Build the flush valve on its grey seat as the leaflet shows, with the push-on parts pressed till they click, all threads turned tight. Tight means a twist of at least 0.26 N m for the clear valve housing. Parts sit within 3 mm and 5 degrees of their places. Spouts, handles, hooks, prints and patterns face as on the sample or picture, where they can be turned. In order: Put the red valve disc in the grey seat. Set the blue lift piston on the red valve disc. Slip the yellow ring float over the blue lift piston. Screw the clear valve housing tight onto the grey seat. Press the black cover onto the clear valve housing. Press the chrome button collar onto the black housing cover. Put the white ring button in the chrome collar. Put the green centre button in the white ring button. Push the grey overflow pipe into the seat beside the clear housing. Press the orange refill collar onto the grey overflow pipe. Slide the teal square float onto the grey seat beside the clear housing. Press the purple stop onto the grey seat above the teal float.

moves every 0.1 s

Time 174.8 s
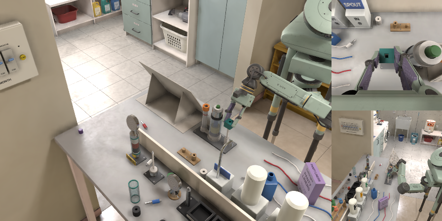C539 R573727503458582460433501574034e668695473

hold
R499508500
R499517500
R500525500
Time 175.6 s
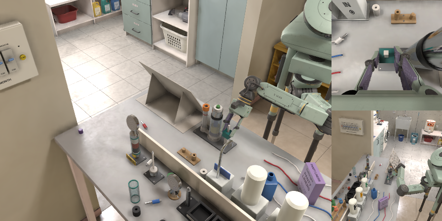C539 R573743503458581460432501574034e668701470

R500510500
R500504500
hold
hold
R500501500500499499511
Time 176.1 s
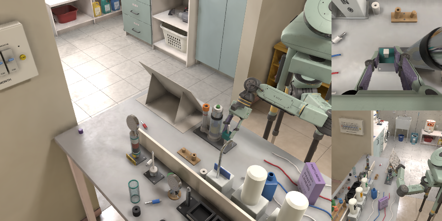C539 R573745503458581460432501574034e668702470

R500500500
R500499500500500500500
hold
hold
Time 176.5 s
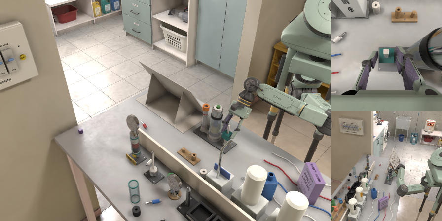C539 R573745503458582460432502573046e668702470

hold
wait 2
R503493504
R507485507
R511478511
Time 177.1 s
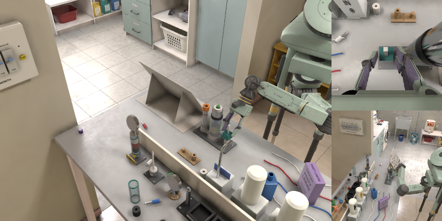C539 R574741504458581460432502573046e668700471

R513474513
R513472512e502489504
R511471509
R510466501500499500500
